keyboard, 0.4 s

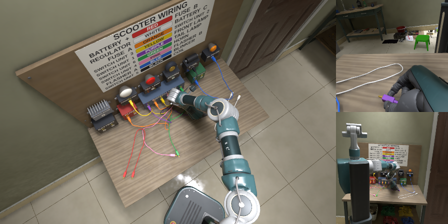R 212 1090 402, 64 70 31, 43 0 -90, 0, tips 15 37 124, 16 60 125, 6 44 65, -10 40 58, -21 40 52. Base. Camera 1127, 0 94 34, 100 0 0

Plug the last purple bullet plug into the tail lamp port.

> d3 r3 s5 middle 0 1 -2 ring -1 1 -1 little -1 1 -1
